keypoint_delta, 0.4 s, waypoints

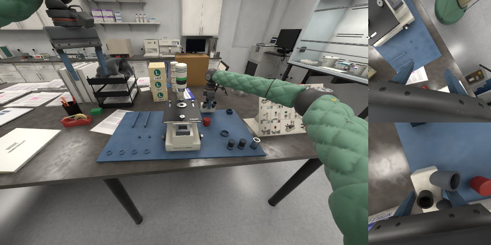R 177 440 803, 0 100 0, 4 0 -100, 74. L -305 113 419, 0 100 0, -67 0 -74, 76. Base. Head -1 36. Camera 1416, 0 60 80, 100 0 0

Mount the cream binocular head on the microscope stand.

R500506500503500459499501541 L500500500 B500500500
